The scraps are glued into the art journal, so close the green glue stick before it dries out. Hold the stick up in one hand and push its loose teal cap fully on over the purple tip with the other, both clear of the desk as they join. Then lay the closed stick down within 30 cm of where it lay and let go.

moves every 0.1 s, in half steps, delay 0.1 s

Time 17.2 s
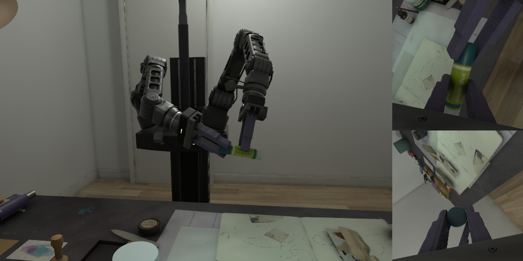C511 R522551442582541461482584551029e458491547 L533553442476585453491546588028e553467555

R518502504 L474492504
hold
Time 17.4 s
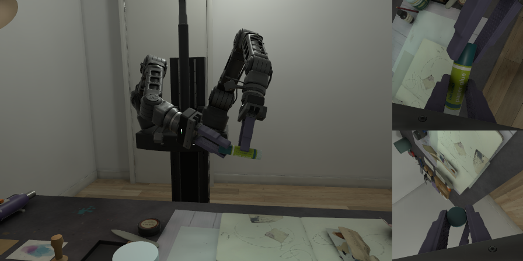C511 R522551441582541461482584551029e458491547 L533553442477585453491546588028e553467555

hold
hold
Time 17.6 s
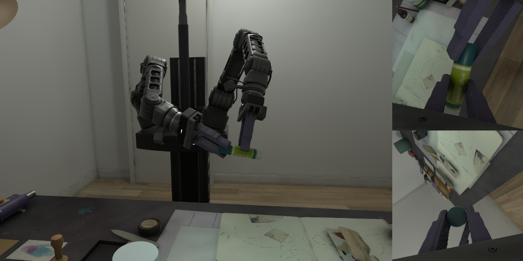C511 R522551441582541460482584551029e458491547 L533553442477585453490546588028e552466555

R515500505 L480494506
R509498505 L486494505
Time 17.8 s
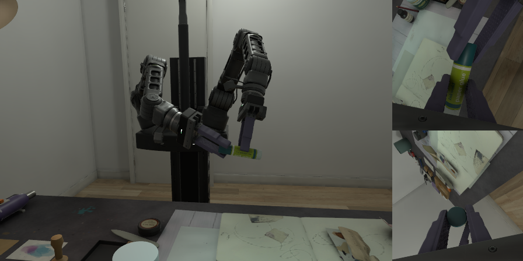C511 R522551441582541460482584551029e458491547 L533553442477585453490546588028e552466555

R505498506 L490496505
R500498504500500500513 L494496505
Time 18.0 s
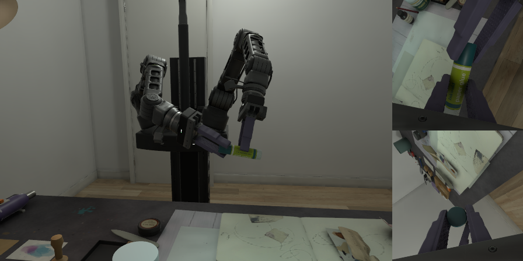C511 R522551442582541461482584551029e458491547 L533553442476585453491546588028e553467555

hold
hold
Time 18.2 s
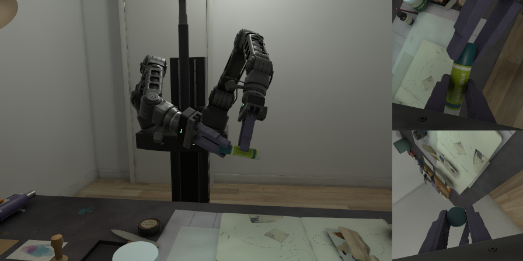C511 R522551442582541461482584551029e457491547 L533553443475585453491546588028e553467555

hold
hold
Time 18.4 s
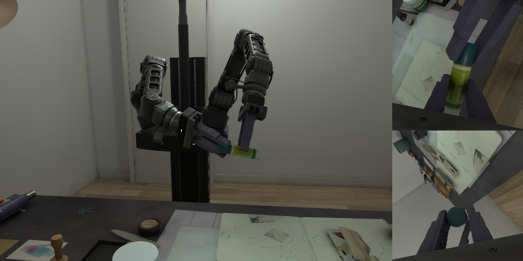C511 R522551442582541461482584551035e457491547 L532553443475585453491546588028e553467555

L500498502
hold
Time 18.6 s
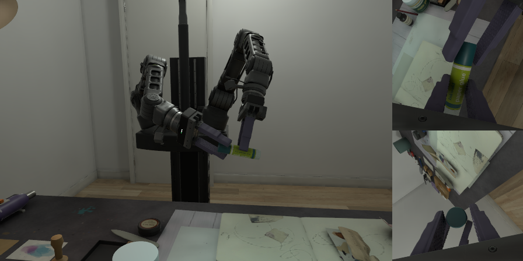C511 R522551442582541461482584551042e458491547 L532553443474585453491546588028e553467555

hold
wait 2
R483490508498500500514 L505500489
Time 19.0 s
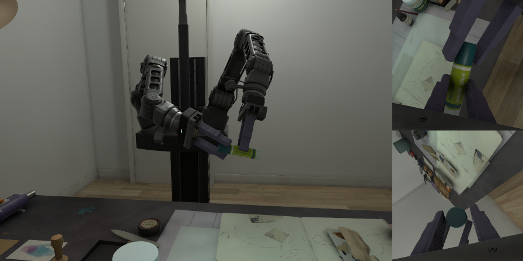C511 R522551442582541461482584551042e458491547 L532553443474585453491546588028e553467555

R465484515 L509504473
R448476521 L505514449501504494500
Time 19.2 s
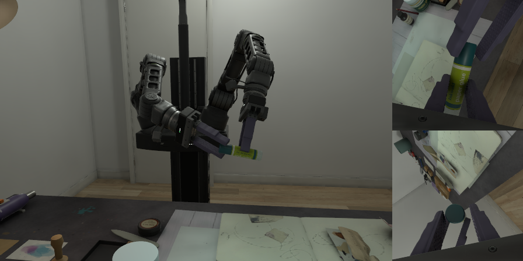C511 R520550443582541460482585550042e457490547 L533553441474585453491546588028e553467554

R434470526 L499522432501506490500
R426466529 L495536426503508486500
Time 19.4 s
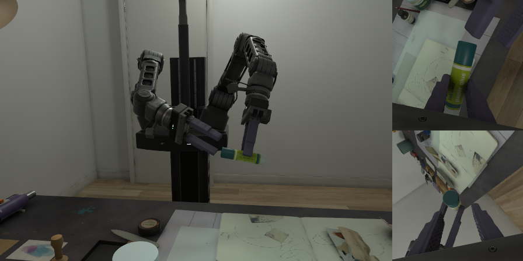C511 R514547445582541460482585550052e454486549 L534556434476586455494545589028e552471548

R429464535 L495546428502510482500
R433466535 L496558434502512482500
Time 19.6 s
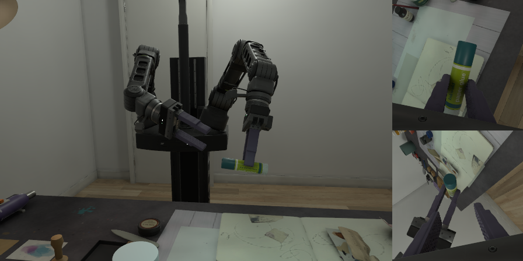C511 R506544448582541460482585550056e450480551 L533560426479588457500544590028e549479540

R441470532e478474520 L499568444502510482500
R456478524 L500576462501508486500
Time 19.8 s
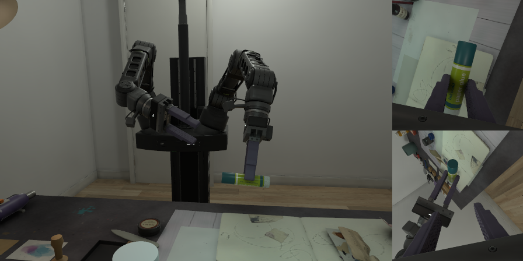C511 R499540452582541460483585550056e447476555 L533567419483590460507542591028e545489532

R474484519 L500576478499506490500
R487490509 L501566486499502494500
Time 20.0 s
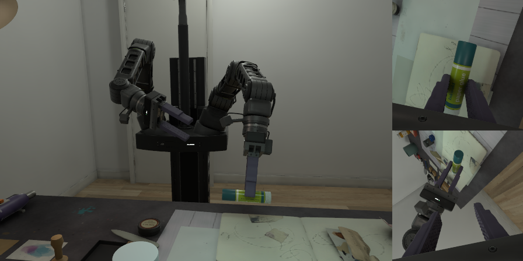C511 R495538454582541460482585550056e445473557 L533576415486591461512541591028e542499526

L499554488
R498498502 L499538492
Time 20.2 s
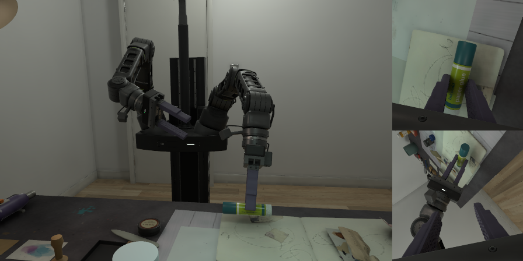C511 R494538454582541460482585550056e444472558 L533583413488591461513540591028e540505524

L500524496
L500510500
